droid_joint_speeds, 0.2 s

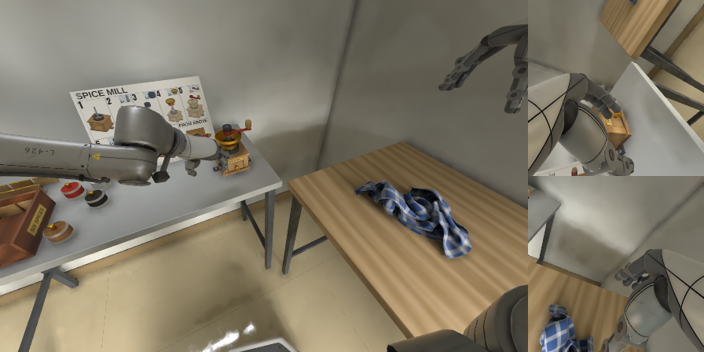R joints 84 120 -59 101 -69 76 -173, 442 -497 353, 0 0 -100, 100 0 0, 104, tips 9 -10 133, 25 112 135, 7 113 135, -11 113 131. L joints 93 63 -95 129 52 -40 26, 599 67 112, 39 10 -92, -27 96 0, 68, tips 12 -9 134, 25 -93 136, 6 -93 136, -11 -43 71. Torso joints 587. Base. Camera 136 -17 491, 72 -13 -68, -18 -98 0

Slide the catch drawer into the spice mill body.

[0.00, 0.00, -0.01, -0.01, 0.00, 0.00, -0.01, 0.00, 0.000, 0.000, 0.000, 0.000, 0.000, 0.000, 0.000, 0.000, 0.000, 0.000, 0.000, 0.000, 0.22, 0.54, -0.03, 0.26, 0.48, 0.13, -0.42, 0.35, 0.000, 0.000, 0.000, 0.000, 0.000, 0.000, 0.000, 0.000, 0.000, 0.000, 0.000, 0.000, 0.000, 0.000, 0.000, 0.00]
